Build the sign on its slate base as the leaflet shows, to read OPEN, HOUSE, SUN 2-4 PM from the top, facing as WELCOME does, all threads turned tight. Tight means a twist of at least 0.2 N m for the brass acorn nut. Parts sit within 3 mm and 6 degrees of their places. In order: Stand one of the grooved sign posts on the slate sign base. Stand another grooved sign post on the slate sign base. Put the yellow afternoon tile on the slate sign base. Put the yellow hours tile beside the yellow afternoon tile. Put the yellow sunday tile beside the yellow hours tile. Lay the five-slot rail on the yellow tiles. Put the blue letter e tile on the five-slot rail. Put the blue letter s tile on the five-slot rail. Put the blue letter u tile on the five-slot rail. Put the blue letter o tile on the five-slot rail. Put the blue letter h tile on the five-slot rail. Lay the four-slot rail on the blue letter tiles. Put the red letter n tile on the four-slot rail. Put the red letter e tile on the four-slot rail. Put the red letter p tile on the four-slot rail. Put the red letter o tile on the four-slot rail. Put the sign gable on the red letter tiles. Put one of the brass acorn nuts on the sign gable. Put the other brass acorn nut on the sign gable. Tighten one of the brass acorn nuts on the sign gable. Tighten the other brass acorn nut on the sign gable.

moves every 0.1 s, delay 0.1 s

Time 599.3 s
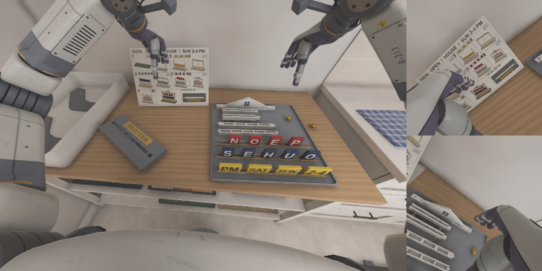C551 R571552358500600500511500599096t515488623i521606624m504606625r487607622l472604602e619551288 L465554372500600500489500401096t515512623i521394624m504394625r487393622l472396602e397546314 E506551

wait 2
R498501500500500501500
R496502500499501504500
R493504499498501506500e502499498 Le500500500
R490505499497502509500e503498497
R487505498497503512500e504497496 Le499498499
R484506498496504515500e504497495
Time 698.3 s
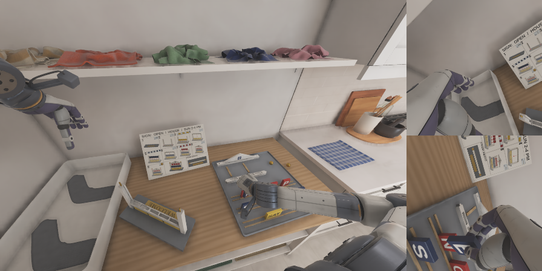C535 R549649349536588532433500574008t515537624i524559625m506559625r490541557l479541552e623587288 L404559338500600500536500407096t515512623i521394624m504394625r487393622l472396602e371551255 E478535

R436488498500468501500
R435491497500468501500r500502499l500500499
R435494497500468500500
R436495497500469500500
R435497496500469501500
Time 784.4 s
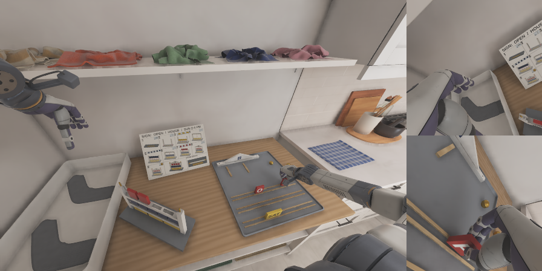C535 R625669378530595508475500597008t515536624i524558625m506558626r490542557l478541551e628579282 L404559338500600500536500407096t515512623i521394624m504394625r487393622l472396602e371551255 E478535

R462490499500490500500
R448488500500487500500
R438486499500484500500
R434485497500482500500
R433483494500480500500
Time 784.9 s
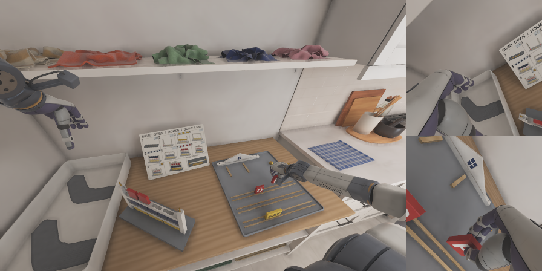C535 R603663378528595514457500590008t515536624i524558625m506558626r490542556l478541551e628578284 L404559338500600500536500407096t515512623i521394624m504394625r487393622l472396602e371551255 E478535

R433483492500479500500
R435482489499477501500
R436482487499475501500
R437481484500473501500
R437480481500472501500t500511497m500493497r500501500
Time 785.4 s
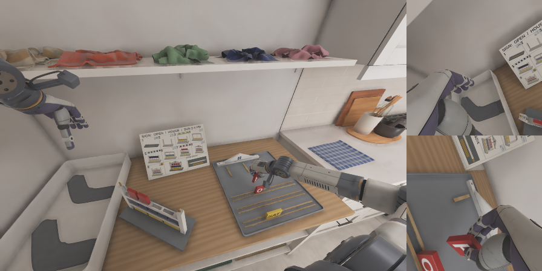C535 R570655374521595524426500567008t515536624i524558625m506558626r490542556l478541551e626579288 L404559338500600500536500407096t515512623i521394624m504394625r487393622l472396602e371551255 E478535

R439479478500470500500
R440479477500469500500
R440479475500467501500
R441479474499467501500
R443480472499466500500
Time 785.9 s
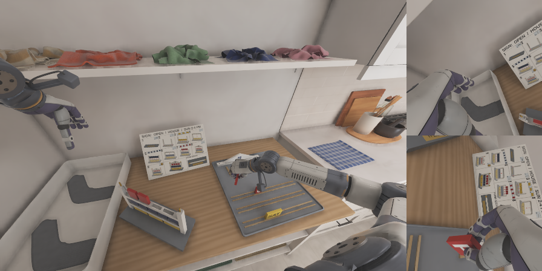C535 R543646365508595531404500527008t515535625i523558625m507557626r490543556l478541551e622584292 L404559338500600500536500407096t515512623i521394624m504394625r487393622l472396602e371551255 E478535

R442481470499466500500
R442481470500465501500
R442482470500465501500
R443483470500466500500
R442485470499467500500
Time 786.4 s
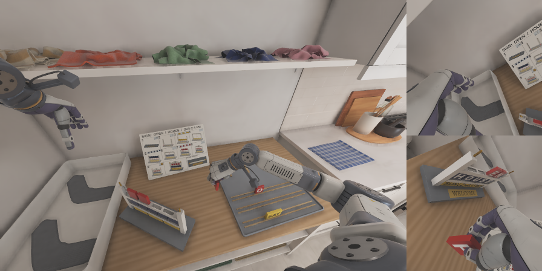C535 R511635349488595530407500464008t515535625i523558625m507557626r490543556l478541551e605599306 L404559338500600500536500407096t515512623i521394624m504394625r487393622l472396602e371551255 E478535

R440487471499468500500
R438490472499470500500
R437494474500472500500
R436497477500475501500
R435500480500478501500
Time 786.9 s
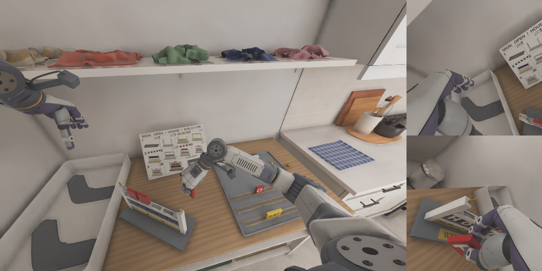C535 R484630336477595520433499426008t515535625i523558625m507557626r490543556l478541551e581605318 L404559338500600500536500407096t515512623i521394624m504394625r487393622l472396602e371551255 E478535

R436502482500481500500
R443505486500484500500
R453506489500488500500
R470507494500493500500
R485507497
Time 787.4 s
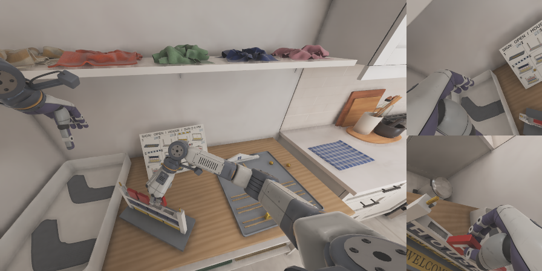C535 R453632328471595511460499408008t515535625i523558625m507557626r490543556l478541551e547606325 L404559338500600500536500407096t515512623i521394624m504394625r487393622l472396602e372551255 E478535

R496506499
hold
hold
hold
hold
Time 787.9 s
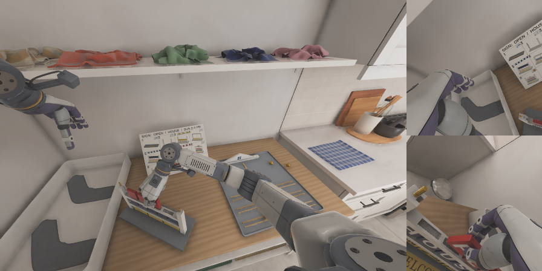C535 R451634327471595511461499408008t515535625i523558625m507557626r490543556l478541551e545606324 L404559338500600500536500407096t515512623i521394624m504394625r487393622l472396602e371551255 E478535

R500501500501499501500
R500502500502497501500
R501503500502496501500
R501503500502497500500
R500503500501498500500
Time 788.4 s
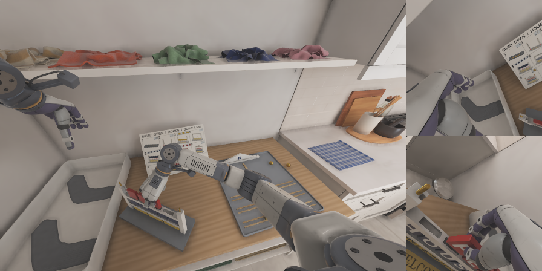C535 R451635327470594512464501407008t515535625i523558625m507557626r490543556l478541551e546606324 L404559338500600500536500407096t515512623i521394624m504394625r487393622l472396602e371551255 E478535

R500504500
R500506500
R500508500
R500506500
R500503500
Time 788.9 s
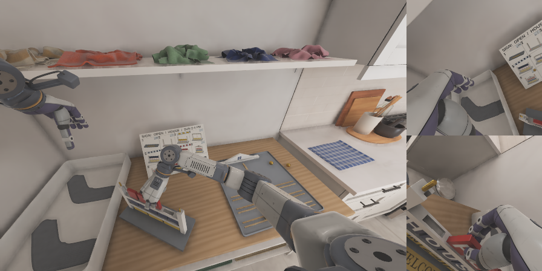C535 R451638327469594513466501406008t515535625i523558625m507557626r490543556l478541551e546607323 L404559338500600500536500407096t515512623i521394624m504394625r487393622l472396602e371551255 E478535

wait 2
Rt500506498i500498499m499496498
R500499501t501500500i500500501m500499500
Rt500498500i500502500m500502500
Rt500496500i500504500m500504500
Rt500492499i500509499m500509499r500499502l500499501
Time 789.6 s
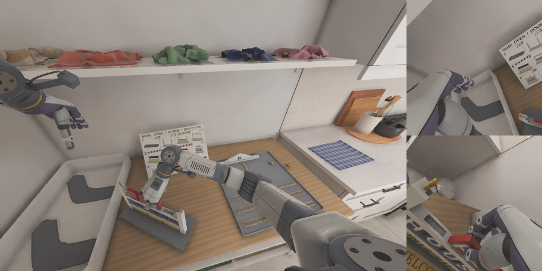C535 R451638328469594513466501406011t515533625i524560626m506559626r490543556l478541551e546607324 L404559338500600500536500407096t515512623i521394624m504394625r487393622l472396602e371551255 E478535

Rt500494500i500507500r500500504l500498505
Ri500503500m500505500r500499504l500499504
hold
R500495500r500497504l501500502
R500485500t500501500r500498505
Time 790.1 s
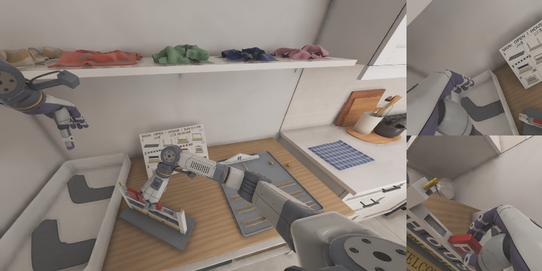C535 R451638328469594513466501406025t515527625i524566625m506567625r490542560l478540555e546607324 L404559338500600500536500407096t515512623i521394624m504394625r487393622l472396602e371551255 E478535

R505478501500504500500m500499500l500500502
R514476504500510500500l500500502
R529482509500518500500r500500501
R546491514500526500500r500500501l500500502
R559501519499532500500
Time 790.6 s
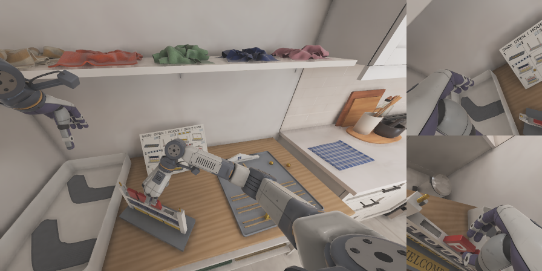C535 R456629329471594516455502411024t515527625i524566625m506566625r490540565l478540558e552605325 L404559338500600500536500407096t515512623i521394624m504394625r487393622l472396602e372551255 E478535

R564508520499534500500
R563514521500534500500l501499501
R561518521500534500500
R559521522500535500500
R559523522499535500500
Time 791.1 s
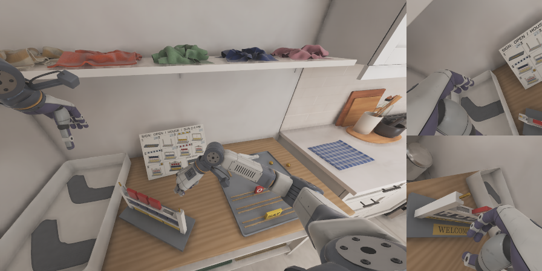C535 R486633339484594529414501449024t515527625i524566625m506566625r490540566l479539560e586607314 L404559338500600500536500407096t515512623i521394624m504394625r487393622l472396602e371551255 E478535

R559526522499534500500
R559528522500534500500
R558529522500534500500
R557529521500534500500
R558529521500535499500
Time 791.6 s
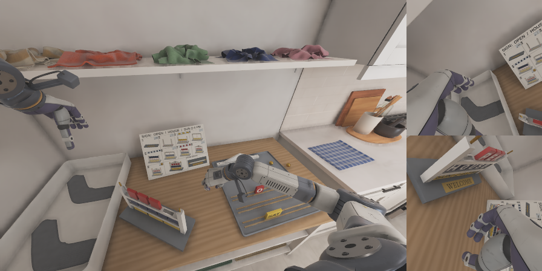C535 R515645350502595532400500504024t515527625i524566625m506566625r490540566l479539560e610600297 L404559338500600500536500407096t515512623i521394624m504394625r487393622l472396602e371551255 E478535

R558528521500535499500
R560525521499535500500
R562521520499535500500
R564516519500535500500
R564511517500535499500e508501479
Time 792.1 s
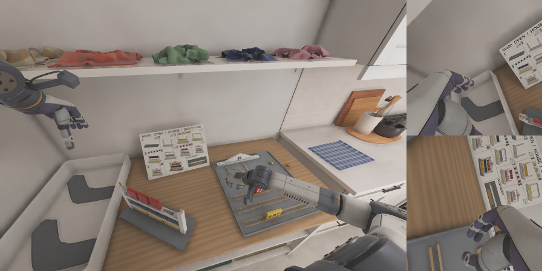C535 R548659360520595523423501563024t515527625i524566625m506566625r490540566l479539560e621595283 L404559338500600500536500407096t515512623i521394624m504394625r487393622l472396602e371551255 E478535

R565509516500534499500e505503481
R563509514499533500500
R554510511499528500500
R539510508499521500500
R522507505500513499500
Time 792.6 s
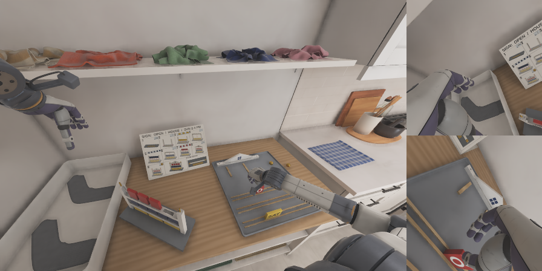C535 R578663366529595509465501594024t515527625i524566625m506566625r490540566l479539560e623597276 L404560338500600500536500407096t515512623i521394624m504394625r487393622l472396602e371551255 E478535

R509504501
hold
hold
R500500500
R500502500
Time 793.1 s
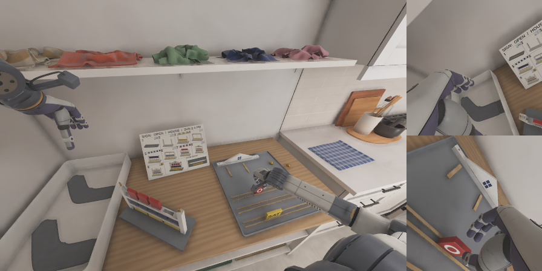C535 R582665367530595507472501596024t515527625i524566625m506566625r490540566l479539560e622599275 L404560338500600500536500407096t515512623i521394624m504394625r487393622l472396602e371551255 E478535

R500509500501501500500
R499516499502503500500t500506500i500495500m500495500
R500521499
R500519500t500506500i500495500m500495500
R500512500t500506500i500495500m500495500
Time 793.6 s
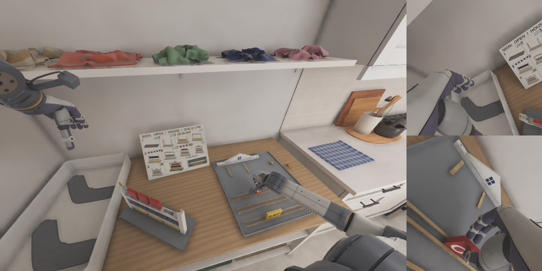C535 R582671367530595508475500597015t515532625i524562625m506562625r490540566l479539560e620603274 L404560338500600500536500407096t515512623i521394624m504394625r487393622l472396602e371551255 E478535

R500505500t500505500i500495500m500495500
Rt500501500i500495500m500495500
Rt500505498i500499499m500499499
Rt501510496i499498498m500498498r500501498l500501498
Rt501515495i499496498m500496497r500500497l501500497
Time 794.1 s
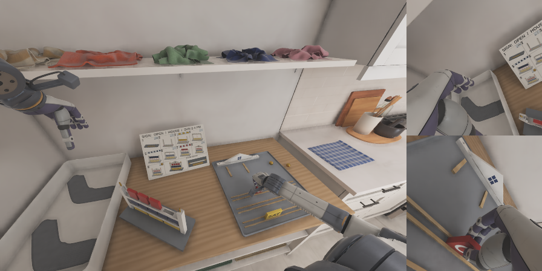C535 R582673367530595508475500597009t515535625i524559625m507559625r490540566l479539559e619605273 L404560338500600500536500407096t515512623i521394624m504394625r487393622l472396602e371551255 E478535

Rt501513496l501500497
Rt501511496i499494498r500500497l501500497
Rt501511497r500500497
R500496500r500500497l500500498
R500489500r500500497l500500498
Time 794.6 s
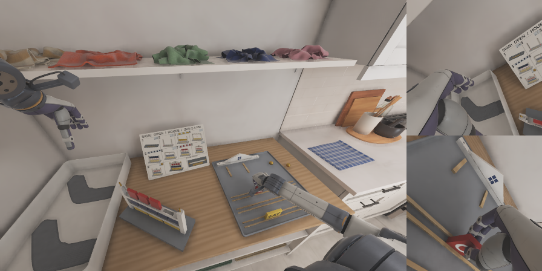C535 R582673367530595508475500597008t515536624i524559625m507559625r490540561l479539555e619605273 L404560338500600500536500407096t515512623i521394624m504394625r487393622l472396602e371551255 E478535

R496485500500498500500
R489485500500495500500t501511496r500501497l500501498
R477486500500488500500
R463482500501479500500
R451479499501472501500r499501499l500501499
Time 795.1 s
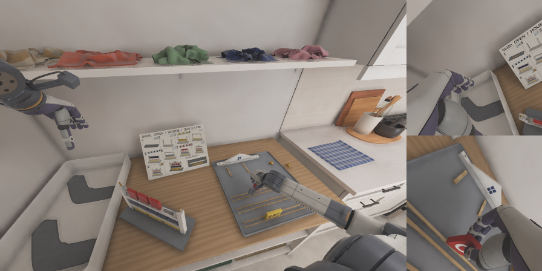C535 R574665367529595513460500592008t515536624i524559625m507559625r491541558l479540552e621600276 L404560338500600500536500407096t515512623i521394624m504394625r487393622l472396602e371551255 E478535

R444477498501468501500
R441475497500467501500
R440473495500466501500m499494498r500501499l500501499
R442472494500467501500
R442472491501467501500
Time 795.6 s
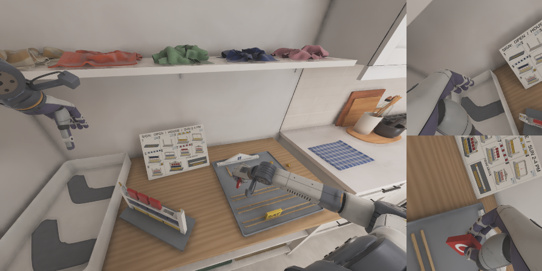C535 R548655366519595525422499562008t515536624i524559625m507559625r490542557l478542551e621595286 L404560338500600500536500407096t515512623i521394624m504394625r487393622l472396602e371551255 E478535

R443471489501467501500
R442471487500467501500
R443471485500467501500
R444473482500468502500
R445475478500468502500
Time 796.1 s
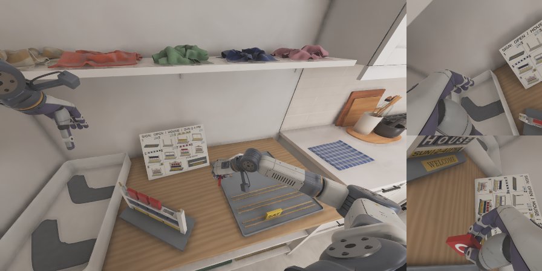C535 R517639360500595532400497507008t515536624i524559625m506559625r490542556l478542551e610597301 L404560338500600500536500407096t515512623i521394624m504394625r487393622l472396602e371551255 E478535

R445477475500467501500
R446480472500467501500
R447484469500466501500
R448489466500466501500
R449493463500467501500
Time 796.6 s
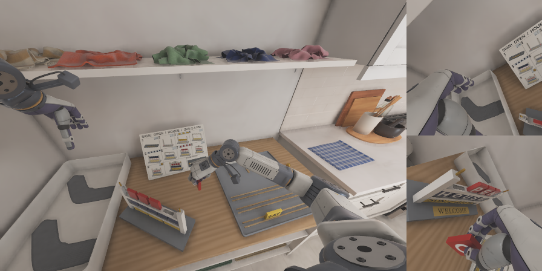C535 R490631346481594527412496453008t515536624i524559625m506559625r490542556l478542551e591603314 L404560338500600500536500407096t515512623i521394624m504394625r487393622l472396602e371551255 E478535

R451498459500467501500
R453503457500467501500
R459506460500470501500
R466507466499475501500
R476508476500482500500
